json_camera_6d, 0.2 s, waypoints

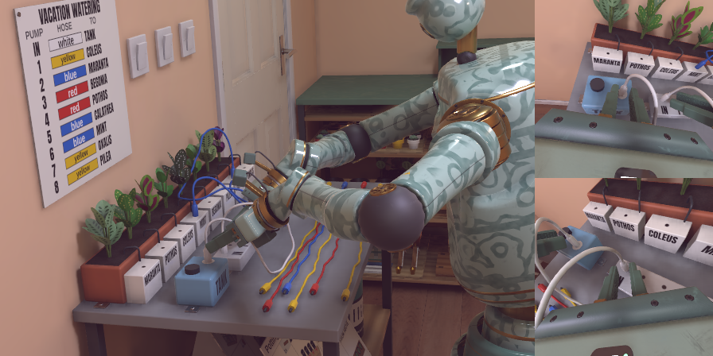R -70 113 1582, -68 72 -11, -40 -24 88, 20. L -95 122 1447, -74 46 49, 39 -30 87, 20. Base. Camera 632, -6 -96 -29
{"right": {"position": [-0.070, 0.113, 1.582], "rotation": [-0.611, -0.649, -0.453, -0.401, -0.239, 0.884], "gripper": 0.020}, "left": {"position": [-0.095, 0.122, 1.447], "rotation": [-0.548, -0.835, -0.046, 0.385, -0.301, 0.872], "gripper": 0.020}, "base": [0.000, 0.000, 0.000]}

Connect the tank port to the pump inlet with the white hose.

{"right": {"position": [-0.041, 0.073, 1.588], "rotation": [-0.615, -0.638, -0.463, -0.402, -0.252, 0.880], "gripper": 0.020}, "left": {"position": [-0.067, 0.091, 1.424], "rotation": [-0.549, -0.836, -0.025, 0.394, -0.285, 0.874], "gripper": 0.020}, "base": [0.000, 0.000, 0.000]}
